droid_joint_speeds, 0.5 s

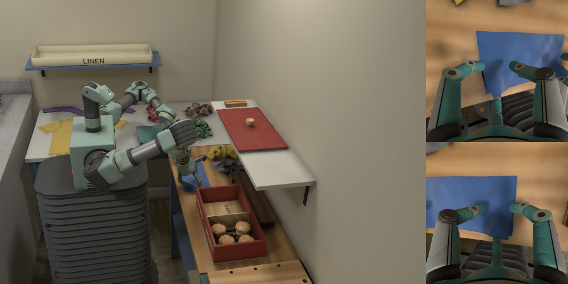R joints 123 13 -129 125 -122 52 43, 453 -22 37, 36 17 -92, -44 -84 -33, 51, tips 0 -33 146, 29 17 147, -29 17 146. L joints 101 60 -105 132 -124 67 -2, 449 187 38, 35 -34 -87, 41 -79 47, 50, tips 0 33 147, 28 -17 146, -28 -17 146. Torso joints 207. Base. Camera 127 -1621 1156, 22 85 -49, 97 -22 4

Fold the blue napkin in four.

[0.16, 0.06, 0.07, 0.06, 0.36, 0.01, -0.05, 0.64, 0.000, 0.000, 0.000, 0.000, 0.000, 0.000, 0.000, 0.000, 0.000, 0.21, 0.07, -0.02, 0.01, 0.30, 0.11, -0.25, 0.65, 0.000, 0.000, 0.000, 0.000, 0.000, 0.000, 0.000, 0.000, 0.000, 0.001, 0.000, 0.000, 0.000]
